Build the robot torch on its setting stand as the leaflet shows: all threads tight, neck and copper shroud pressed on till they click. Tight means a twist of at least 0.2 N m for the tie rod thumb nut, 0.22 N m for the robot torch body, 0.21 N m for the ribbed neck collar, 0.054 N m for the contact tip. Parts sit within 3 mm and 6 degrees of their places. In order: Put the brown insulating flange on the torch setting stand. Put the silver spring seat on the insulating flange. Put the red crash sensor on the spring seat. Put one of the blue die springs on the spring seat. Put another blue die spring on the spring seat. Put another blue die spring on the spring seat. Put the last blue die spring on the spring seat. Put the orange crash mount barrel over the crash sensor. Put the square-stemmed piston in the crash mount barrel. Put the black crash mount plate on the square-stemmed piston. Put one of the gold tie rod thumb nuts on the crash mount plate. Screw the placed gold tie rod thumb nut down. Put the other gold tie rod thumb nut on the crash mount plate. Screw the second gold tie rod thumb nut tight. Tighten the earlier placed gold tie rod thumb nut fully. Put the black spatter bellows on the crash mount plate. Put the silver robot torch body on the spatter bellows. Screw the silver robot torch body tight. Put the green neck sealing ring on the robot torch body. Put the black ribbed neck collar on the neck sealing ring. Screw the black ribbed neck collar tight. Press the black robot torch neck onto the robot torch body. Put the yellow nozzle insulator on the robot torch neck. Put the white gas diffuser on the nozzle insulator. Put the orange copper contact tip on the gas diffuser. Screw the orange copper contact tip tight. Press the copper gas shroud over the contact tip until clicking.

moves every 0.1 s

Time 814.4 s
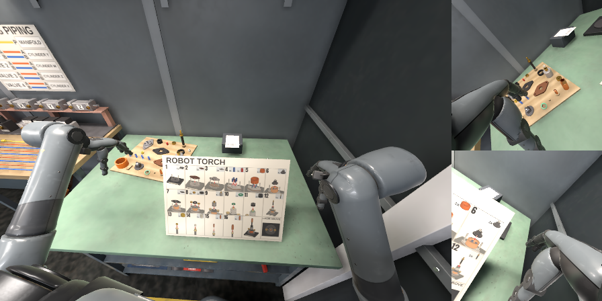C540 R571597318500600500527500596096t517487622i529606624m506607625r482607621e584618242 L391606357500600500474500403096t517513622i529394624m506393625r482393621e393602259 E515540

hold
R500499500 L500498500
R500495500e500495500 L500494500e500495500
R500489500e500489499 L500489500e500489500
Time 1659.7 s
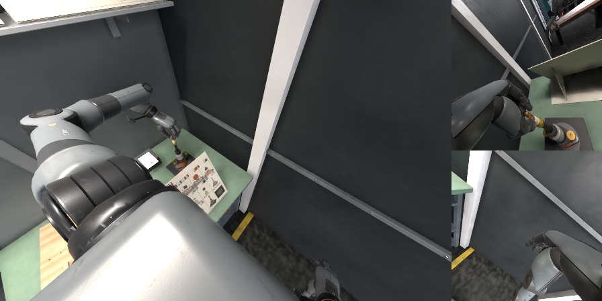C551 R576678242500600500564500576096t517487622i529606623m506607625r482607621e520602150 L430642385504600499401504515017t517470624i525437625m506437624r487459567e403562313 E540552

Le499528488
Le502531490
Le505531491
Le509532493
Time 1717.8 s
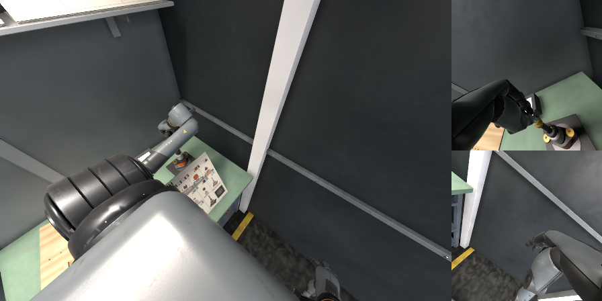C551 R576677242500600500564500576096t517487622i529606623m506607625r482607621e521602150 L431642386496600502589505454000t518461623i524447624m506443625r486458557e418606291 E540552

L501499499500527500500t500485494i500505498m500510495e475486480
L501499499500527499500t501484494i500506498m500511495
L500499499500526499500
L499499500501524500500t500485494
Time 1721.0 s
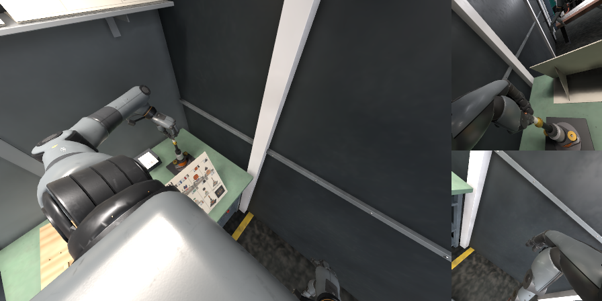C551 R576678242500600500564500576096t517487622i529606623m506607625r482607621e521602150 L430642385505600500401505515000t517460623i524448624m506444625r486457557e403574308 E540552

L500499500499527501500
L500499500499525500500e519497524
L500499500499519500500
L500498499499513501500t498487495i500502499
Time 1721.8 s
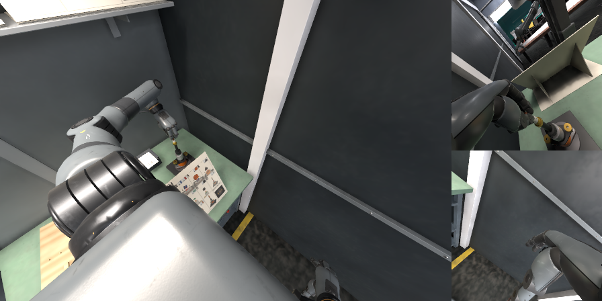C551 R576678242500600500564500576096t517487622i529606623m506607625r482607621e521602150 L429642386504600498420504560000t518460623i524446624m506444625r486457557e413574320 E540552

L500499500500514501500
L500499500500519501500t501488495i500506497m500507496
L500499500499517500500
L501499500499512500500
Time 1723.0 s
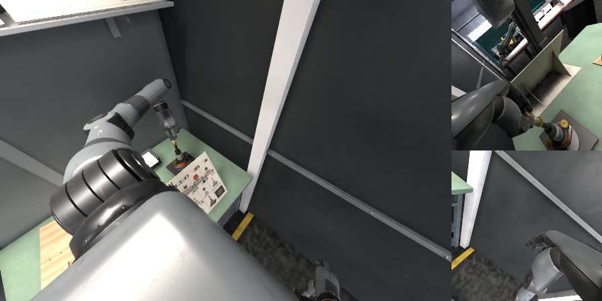C551 R576678242500600500564500576096t517487622i529606623m506607625r482607621e520602150 L429642386502600497441504581012t517467623i525439624m506439624r487459564e419574325 E540552

Lt499505500
Lt500501500i500499500m500499500
hold
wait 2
L500499499500488499500
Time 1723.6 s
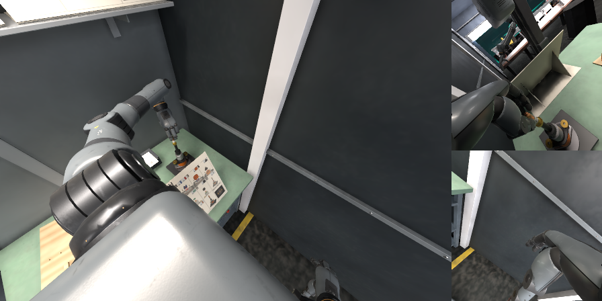C551 R576678242500600500564500576096t517487622i529606623m506607625r482607621e520602150 L429642386502600497441504581016t517469623i525437624m506436624r487459567e419574325 E540552

L500499499500474499500
L499500499500464500500
L500500498500458500500e467493469
L500499498501456500500
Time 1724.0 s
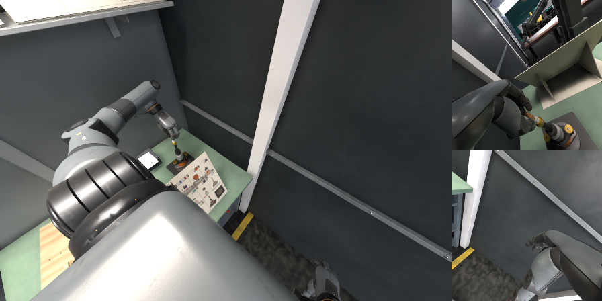C551 R576678242500600500564500576096t517487622i529606623m506607625r482607621e521602150 L430642385503600498410504542016t517469623i525437624m506437624r487459567e409573316 E540552

L501498499501455499500
L501499499501455499500
L501500499501456499500e474487461
L501499500501459499500
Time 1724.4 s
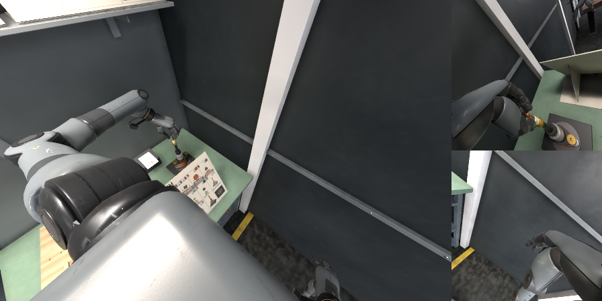C551 R576678242500600500564500576096t517487622i529606623m506607625r482607621e521602150 L430642385504600501403504477016t517469623i525437624m506437624r487459567e396568299 E540552

L501499500501462499500
L501500500501470499500
L501500500501479500500
L502500500500489500500e497487498
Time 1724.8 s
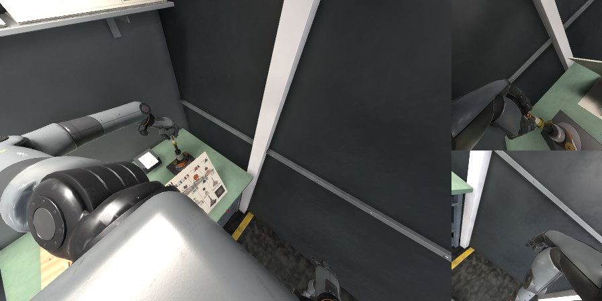C551 R576678242500600500564500576096t517487622i529606623m506607625r482607621e521602150 L430642386503600503423504437016t517469623i525437624m506437624r487459567e391561291 E540552

L501500500
hold
hold
Lt500498500i500501500m500502500
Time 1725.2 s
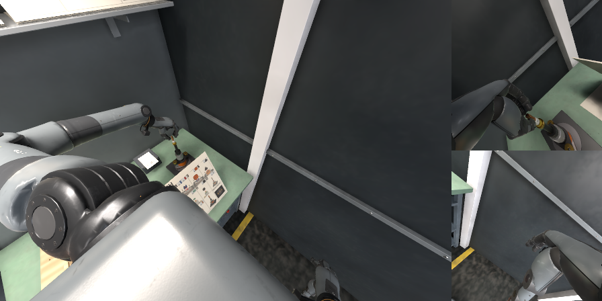C551 R576678242500600500564500576096t517487622i529606623m506607625r482607621e520602150 L430642385503600503425504434016t517469623i525437624m506437624r487459567e391559291 E540552

Lt500495500i500503500m500505500
Li500503500
Lt500496500i500504500m500505500
Lt500496500i500504500m500505500
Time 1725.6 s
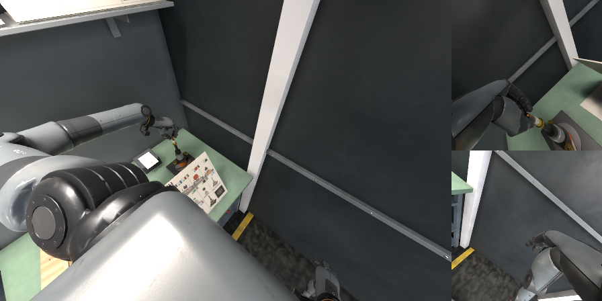C551 R576678242500600500564500576096t517487622i529606623m506607625r482607621e520602150 L430642385503600503425504434008t517465624i525440624m506442625r487459567e391559291 E540552

Lt500496500i500504500m500505500
Lt500501500i500504500m500505500
Lt500499500i500501500m500501500
Lt501491497i500502499m500503498r500500499
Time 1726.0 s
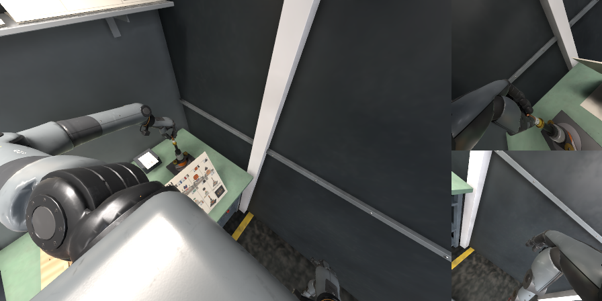C551 R576678242500600500564500576096t517487622i529606623m506607625r482607621e520602150 L430642385503600503425504434003t517465624i524444625m506446625r487459567e391559291 E540552

Lt502482494i500505498m500505497r500500497
Lt502478491i499509496m500508495
Lt502482493i499510496r500500497
Lt502482493i499512496m500505498r500500497
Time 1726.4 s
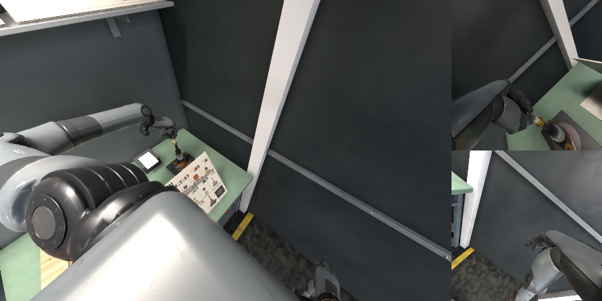C551 R576678242500600500564500576096t517487622i529606623m506607625r482607621e521602150 L430642385503600503425504434000t517459622i524443624m506451621r487459564e391559291 E540552

Lt502486495i499511496m500500501r500500497
Lt502485494i499509497m500502500r500500497
L501500501500501500500t502486495i499508497m500501500r500500497
L501500501500505500500t502489496i500506498m500499500
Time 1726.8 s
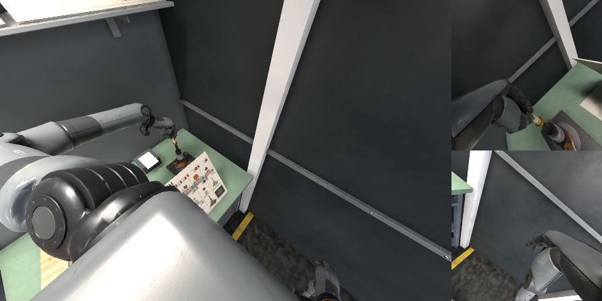C551 R576678242500600500564500576096t517487622i529606623m506607625r482607621e521602150 L430642385503600503424504435000t517459622i524443624m506453621r487459560e391560291 E540552

L500500501500509500500t502487495i499507497m500501499r500499497
L500500501500513500500t502485494i499509497
L500500501500516500500t502483493i499510496m500503499
L500500501500517500500m500502499r500499499
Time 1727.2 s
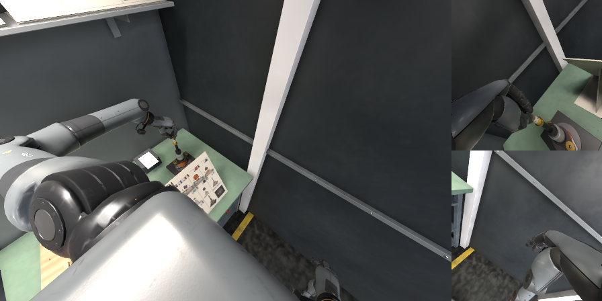C551 R576678242500600500564500576096t517487622i529606623m506607625r482607621e521602150 L430642385504600502414505450000t517458622i524442625m506453621r487458557e392565293 E540552

L501500500500517500500t502483493i499512496m500503499
L501500500500517500500
L501500501500516500500e507503514
L500500501500516500500
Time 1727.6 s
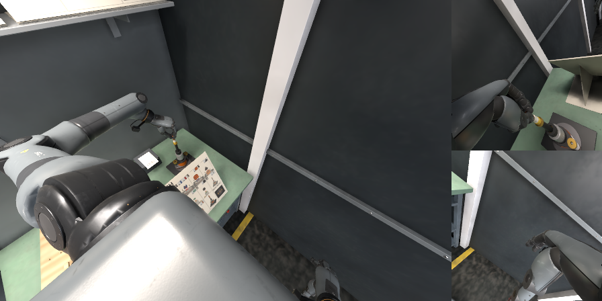C551 R576678242500600500564500576096t517487622i529606623m506607625r482607621e521602150 L430642385505600502404505472000t518457622i524443625m506454621r486457557e395568298 E540552

L500500501500517501500
L501500501500517501500
L500500501500517500500
L500501500500517500500
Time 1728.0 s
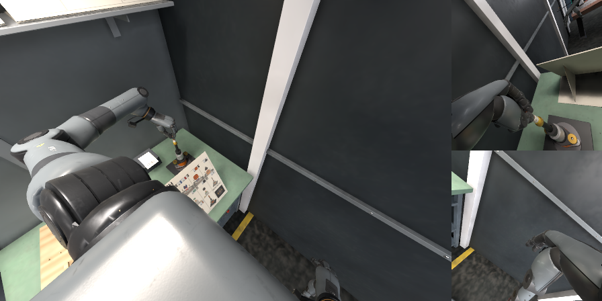C551 R576677242500600500564500576096t517487622i529606623m506607625r482607621e521602150 L430641385505600501400505497000t519457622i524443625m506455620r486457557e399570304 E540552

L500501500500517501500
L500500501500517501500
L501500501500516500500
L501501501499516500500
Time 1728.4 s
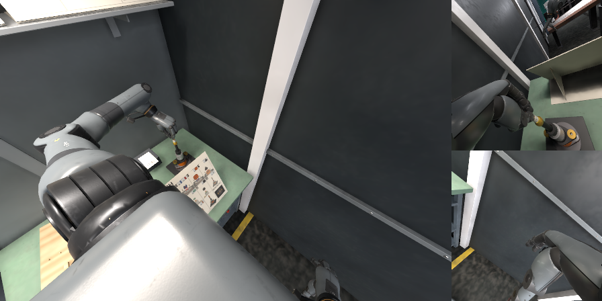C551 R576677242500600500564500576096t517487622i529606623m506607625r482607621e521602150 L430641386505600500403505522000t520456622i524443625m506456620r486457557e404572310 E540552

L501501500499517501500
L501501500500517501500
L501501500500517500500
L501501500500517500500
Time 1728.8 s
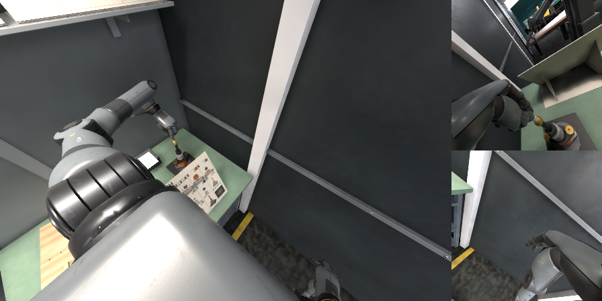C551 R576677242500600500564500576096t517487622i529606623m506607625r482607621e521602150 L429641386504600498411505546000t520455622i524445624m506457619r486457557e410573317 E540552

L501501500500517500500
L501501500500517501500
L501501500500516501500t500486494m500500501
L501501500500516500500
